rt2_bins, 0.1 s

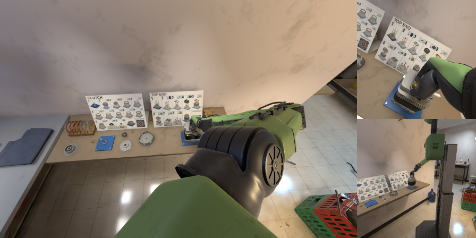R 308 -428 210, 11 11 -99, 74 -67 1, 13, tips 15 28 125, 15 68 125, 7 43 73, -10 40 65. Base. Head -49 54. Camera 98 -53 892, 38 -44 -81, -75 -66 0

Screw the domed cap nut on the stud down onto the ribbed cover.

0 127 126 129 124 129 128 217 128 128 128 127 128 128 128 128 128 128 128 128 128 128 128 128 128
